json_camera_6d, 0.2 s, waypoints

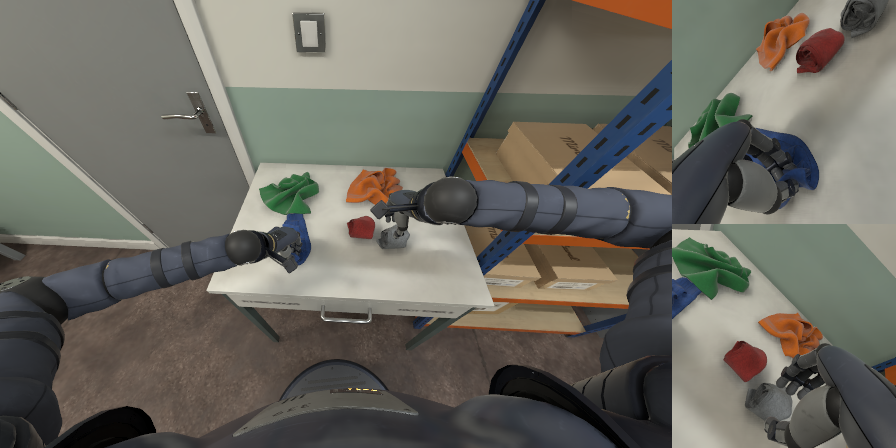R 145 4 561, 0 61 79, -14 -78 61, 35, tips 15 22 124, 21 72 125, 4 71 125, -13 72 122, -27 74 109. L -129 92 673, 2 58 81, -45 73 -51, 3, tips 16 -38 124, 22 -56 126, 4 -55 125, -13 -49 122, -27 -51 110. Base. Head -5 52. Camera 1407, 0 -62 -79
{"right": {"position": [0.145, 0.004, 0.561], "rotation": [-0.991, 0.107, -0.086, -0.137, -0.782, 0.608], "gripper": 0.035, "thumb": [0.015, 0.022, 0.124], "index": [0.021, 0.072, 0.125], "middle": [0.004, 0.071, 0.125], "ring": [-0.013, 0.072, 0.122], "little": [-0.027, 0.074, 0.109]}, "left": {"position": [-0.129, 0.092, 0.673], "rotation": [0.892, 0.355, -0.281, -0.452, 0.730, -0.512], "gripper": 0.003, "thumb": [0.016, -0.038, 0.124], "index": [0.022, -0.056, 0.126], "middle": [0.004, -0.055, 0.125], "ring": [-0.013, -0.049, 0.122], "little": [-0.027, -0.051, 0.110]}, "base": [0.000, 0.000, 0.000], "head": [-0.088, 0.907]}

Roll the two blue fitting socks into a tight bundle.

{"right": {"position": [0.145, 0.004, 0.561], "rotation": [-0.991, 0.107, -0.086, -0.137, -0.782, 0.608], "gripper": 0.035, "thumb": [0.015, 0.022, 0.124], "index": [0.021, 0.072, 0.126], "middle": [0.004, 0.072, 0.125], "ring": [-0.013, 0.071, 0.121], "little": [-0.028, 0.074, 0.109]}, "left": {"position": [-0.130, 0.089, 0.670], "rotation": [0.911, 0.321, -0.259, -0.412, 0.705, -0.577], "gripper": 0.000, "thumb": [0.020, -0.074, 0.105], "index": [0.019, -0.035, 0.116], "middle": [0.005, -0.046, 0.121], "ring": [-0.012, -0.049, 0.122], "little": [-0.027, -0.051, 0.110]}, "base": [0.000, 0.000, 0.001], "head": [-0.086, 0.907]}
